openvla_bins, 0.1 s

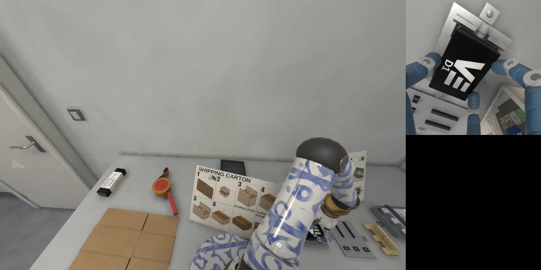R 513 430 645, 0 80 60, 5 -60 80, 66, tips 0 -54 147, 29 18 147, -29 18 147. Base. Camera 1631, 0 -80 -60

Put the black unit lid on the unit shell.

128 128 128 128 128 128 149 128 127 128 129 128 129 127 128 129 128 128 128
